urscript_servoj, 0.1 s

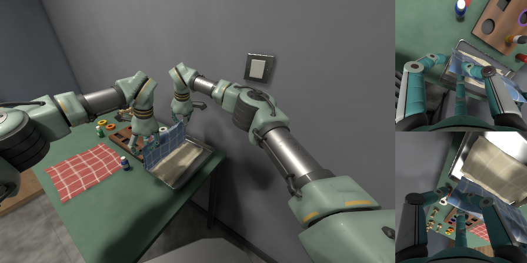R joints 97 15 -89 48 -128 103 57, 711 -159 154, 25 -2 -97, -54 83 -16, 19, tips 0 -35 146, 7 2 145, -9 4 146. L joints 101 4 -94 66 -126 114 28, 597 9 152, 13 11 -99, 99 7 14, 23, tips 0 8 146, 35 -21 146, -7 -6 146. Torso joints 262. Base. Head -19 35. Camera 111 -30 535, 78 -26 -57, -32 -95 0
servoj([1.6953, 0.2547, -1.5487, 0.8304, -2.2330, 1.7920, 0.9920]) # right
rq_move(221) # right
set_thumb([0.000, -0.035, 0.146]) # right
set_index([0.007, 0.002, 0.145]) # right
set_middle([-0.009, 0.004, 0.146]) # right
servoj([1.7656, 0.0765, -1.6463, 1.1530, -2.1954, 1.9822, 0.4898]) # left
rq_move(213) # left
set_thumb([0.000, 0.008, 0.146]) # left
set_index([0.035, -0.021, 0.146]) # left
set_middle([-0.007, -0.006, 0.146]) # left
set_torso([0.262])
set_base([0.000, 0.000, 0.0000])
set_head([-0.3273, 0.6041])

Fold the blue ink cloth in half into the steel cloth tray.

servoj([1.6895, 0.2429, -1.5438, 0.7425, -2.2285, 1.7518, 0.9355]) # right
rq_move(247) # right
set_index([0.004, 0.002, 0.145]) # right
set_middle([-0.004, 0.002, 0.144]) # right
servoj([1.7649, 0.0012, -1.6633, 1.0233, -2.1959, 1.9706, 0.4411]) # left
rq_move(240) # left
set_thumb([0.000, 0.004, 0.144]) # left
set_index([0.036, -0.021, 0.146]) # left
set_middle([-0.004, -0.002, 0.144]) # left
set_base([0.000, 0.000, 0.0001])
